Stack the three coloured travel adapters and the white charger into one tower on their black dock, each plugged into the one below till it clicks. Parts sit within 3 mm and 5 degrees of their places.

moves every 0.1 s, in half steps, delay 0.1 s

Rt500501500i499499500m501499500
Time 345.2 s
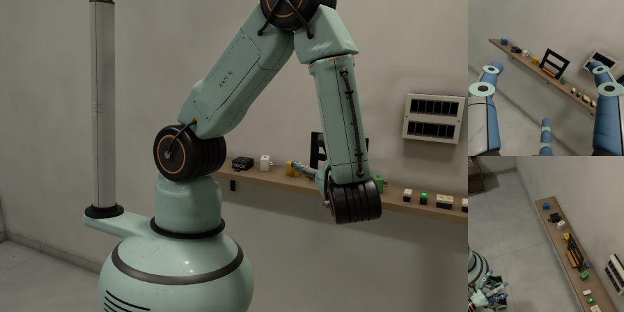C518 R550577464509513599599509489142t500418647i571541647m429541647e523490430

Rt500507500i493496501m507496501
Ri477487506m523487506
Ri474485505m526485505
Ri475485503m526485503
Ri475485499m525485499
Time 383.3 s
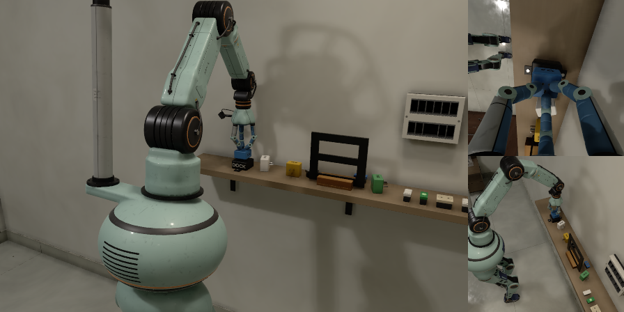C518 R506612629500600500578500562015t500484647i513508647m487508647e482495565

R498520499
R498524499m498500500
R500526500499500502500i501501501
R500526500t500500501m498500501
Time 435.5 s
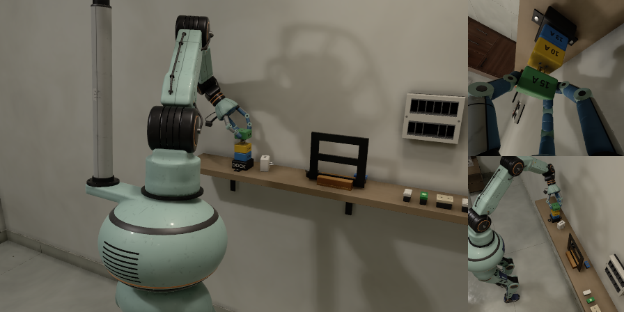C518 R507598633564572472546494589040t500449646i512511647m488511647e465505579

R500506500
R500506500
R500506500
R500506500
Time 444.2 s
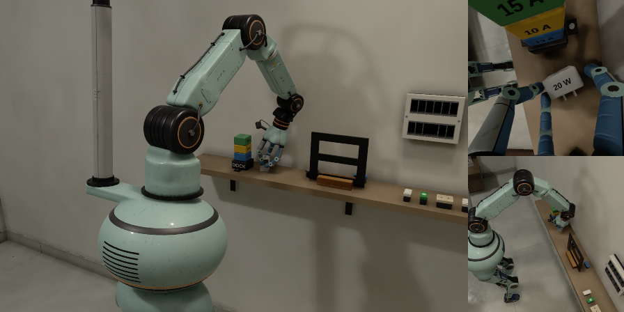C518 R526624613467594506590529533050t500488647i564537647m490506646e504505562

R497508503
hold
hold
hold
Ri486492501
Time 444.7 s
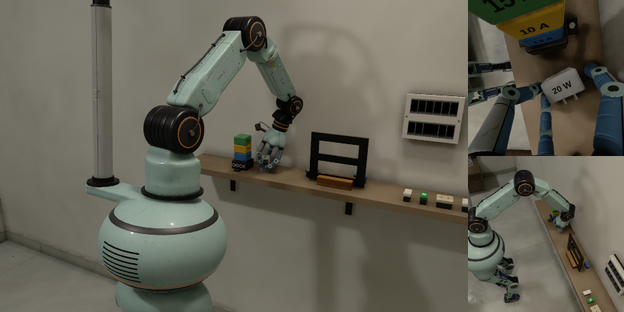C518 R525625613467594506590529533050t500488647i564537647m490506646e505506562

Ri484491502
Ri485491501
Ri488493499
Ri487492498
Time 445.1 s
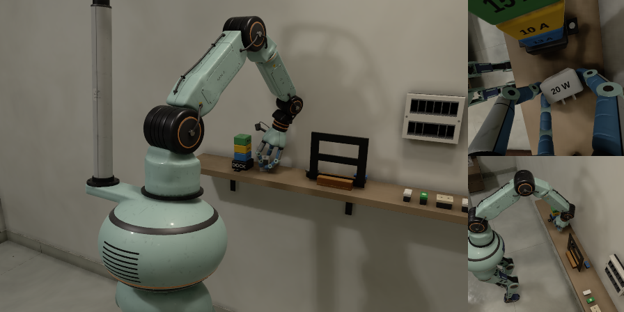C518 R525625613467594506590529533039t500488647i550529648m489505646e504506562

Rt500501499i485491498m502501500
Rt500503499i481488498
Rt500505498i478486497m505504500
Rt500507497i477485497m506506500
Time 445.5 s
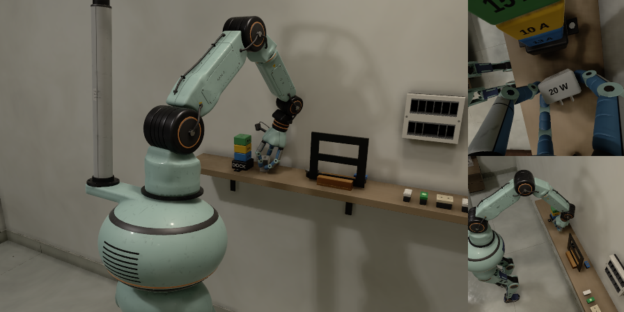C518 R525625613467594506590529533039t500486647i548528647m488504647e504506562

Rt500508496m508507499
hold
hold
R501494498
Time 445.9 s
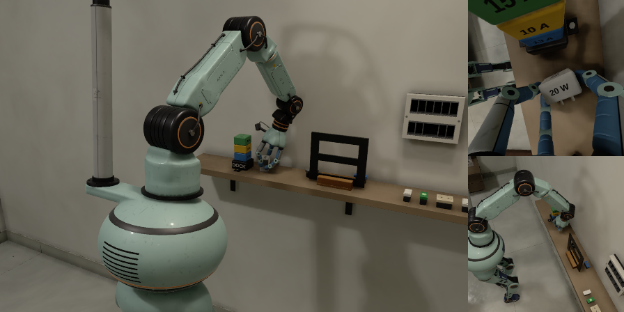C518 R525625613467594506590529533038t500488646i548528647m489506648e504506562

R503486497
R512476486
R522470474
R531474461
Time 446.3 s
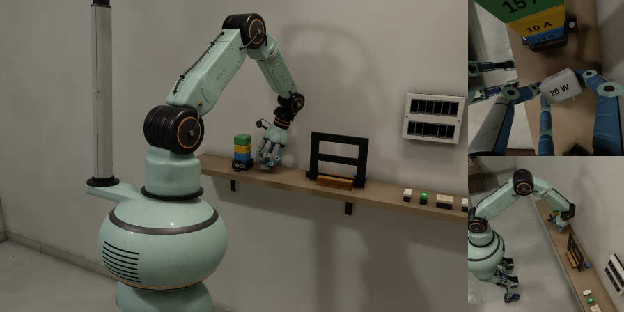C518 R527622611467594506590529533038t500488646i548528647m489506648e504504561

R536486455
R534502461
R524512473
R513514485498502499500
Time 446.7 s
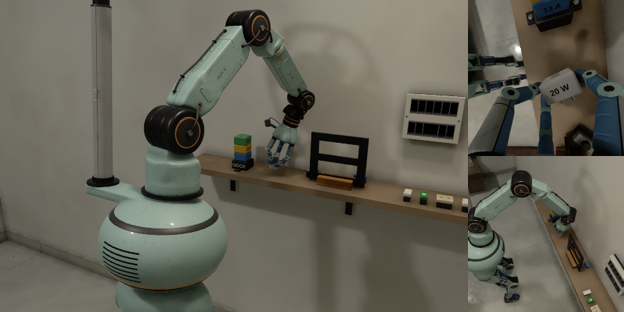C518 R535620602467594507590529533038t500488646i548528647m489506648e508502556

R505510494
R500506500500500500500
hold
hold
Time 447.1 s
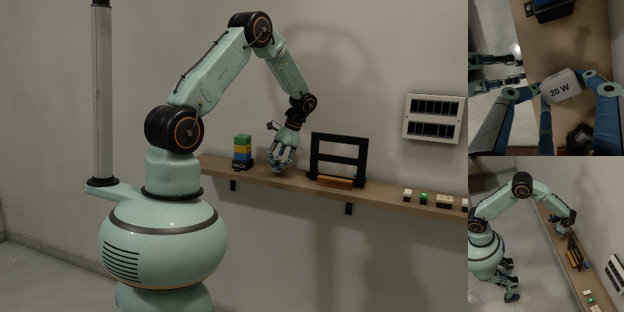C518 R535622601467594506590529533038t500488646i548528647m489506648e508503556

hold
R500506500498500499500
R500514500
R499514502498500496500
R499512502
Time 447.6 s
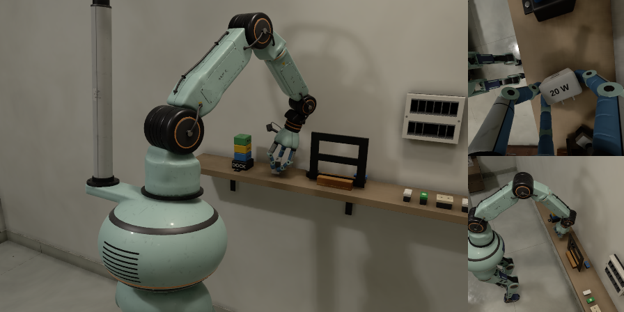C518 R535624601468595505590528532038t500488646i549528647m489506648e508504557

R500510500
R500508500498500499500
R500504500
hold
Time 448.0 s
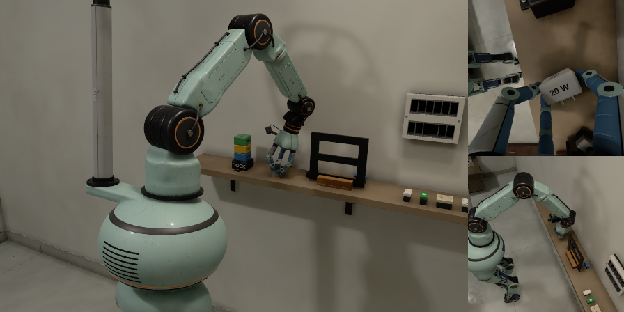C518 R535625601469595505591528532038t500488646i549528647m489506648e508505557

hold
Rt500483500i512507500m489506500
Rt500485497i515509499m490506499
Rt500487496i518511497m490506499
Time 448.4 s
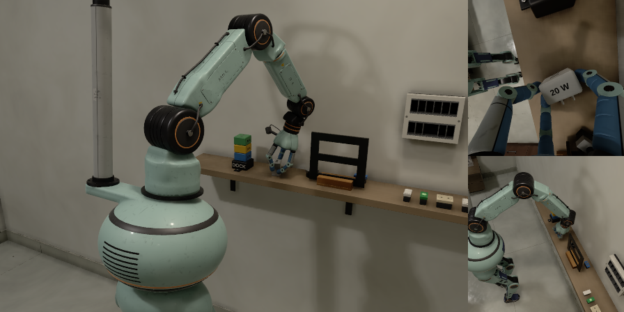C518 R535626601469595505591528532056t500477646i556532648m483509647e509505557

Rt500494499i509506498m492505499
Rt500500502i499500500m497502500
Rt500502503i495497501
Rt500503502m501499501
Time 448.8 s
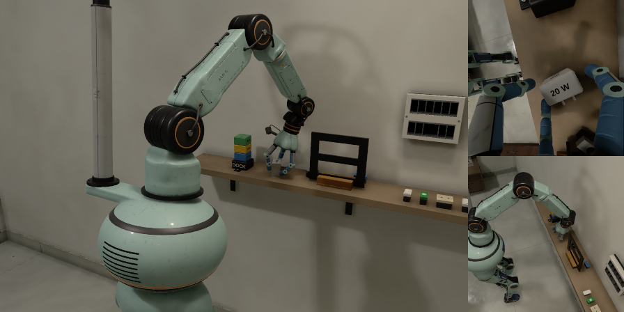C518 R535626601469595505591528532069t500473645i563537646m477513646e509505557

Rt500502501
hold
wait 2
R501490498
R503478497
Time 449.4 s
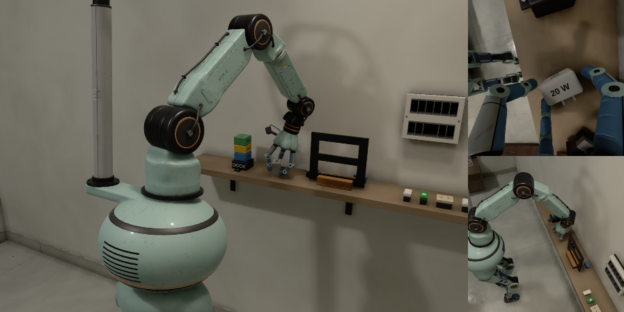C518 R535625601469595505591528532064t500475646i560535646m478512647e508504557

R505462497500494500500
R505448494500484500500
R499446489500466500500
R493452483502448501500
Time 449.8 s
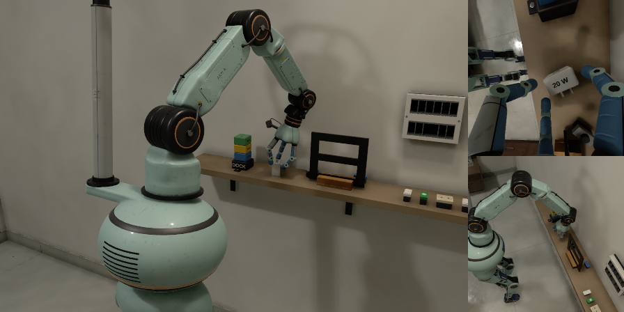C518 R536618600469595503589527537064t500475646i560535646m478512647e506501555

R489466480500434503500
R484476476499426502500
R481488476497424503500
R481494476496422505500
